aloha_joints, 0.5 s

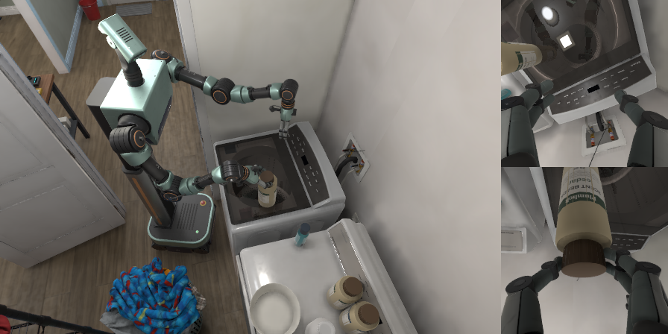R joints 16 4 113 25 -85 -112, 603 -168 224, 63 36 -68, -50 86 -1, 54, tips 0 -38 145, 12 34 147, -12 34 146. L joints 72 -16 39 -5 -109 -89, 682 75 302, 5 -1 -100, 21 98 0, 91, tips 0 55 146, 12 -54 147, -12 -54 147. Torso joints 857. Camera 575 -887 1320, -4 58 -82, 100 8 1
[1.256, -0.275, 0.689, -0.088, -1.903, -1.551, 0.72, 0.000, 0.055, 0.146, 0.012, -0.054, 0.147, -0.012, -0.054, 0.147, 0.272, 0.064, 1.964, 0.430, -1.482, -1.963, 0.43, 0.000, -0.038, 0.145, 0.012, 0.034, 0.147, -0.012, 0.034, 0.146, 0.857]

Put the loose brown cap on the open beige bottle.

[1.259, -0.274, 0.685, -0.087, -1.902, -1.551, 0.73, 0.000, 0.055, 0.146, 0.012, -0.054, 0.147, -0.012, -0.054, 0.147, 0.288, 0.057, 1.976, 0.419, -1.517, -1.955, 0.31, 0.000, -0.020, 0.142, 0.012, 0.019, 0.144, -0.012, 0.021, 0.144, 0.856]
